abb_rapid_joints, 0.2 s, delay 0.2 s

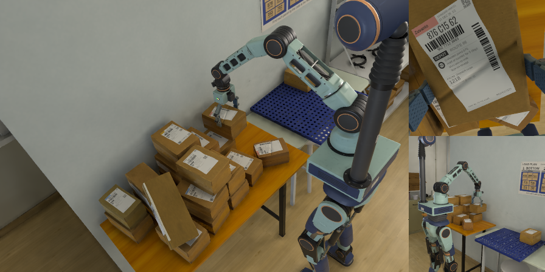R joints -7 48 1 81 -2 50 4, 608 80 965, 0 0 -100, 9 -100 0, 127. Torso joints 452. Base. Camera -325 888 2027, 60 -41 -68, -68 -72 -16
MoveAbsJ [-7.1,48.2,1.3,81.2,-1.6,50.5,3.6], vmax, fine, tool0;
g_MoveTo 126.9;
Set_torso [451.5];
Set_base [0.0,0.0,0.0];

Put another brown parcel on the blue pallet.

MoveAbsJ [-1.3,46.0,-2.6,89.2,2.5,44.6,9.8], vmax, fine, tool0;
g_MoveTo 121.9;
Set_base [0.0,-0.2,0.0];
